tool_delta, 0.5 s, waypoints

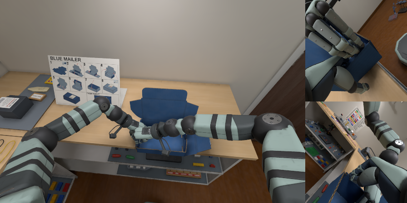R -72 610 289, -33 94 4, -94 -34 10, 0, tips 11 34 104, 18 38 104, 3 40 104, -11 38 102. L -71 670 350, 1 100 -1, -100 1 6, 54, tips 12 -7 104, 18 -73 105, 4 -73 105, -10 -72 102. Base. Head 6 49. Camera 1513, 0 75 66, 100 0 0

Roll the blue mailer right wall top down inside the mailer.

R501492515502502501500t502508498i500498499m500498500r500500500 L497491501493500499499t501500500i500500500m500502500r500500500 B500500500
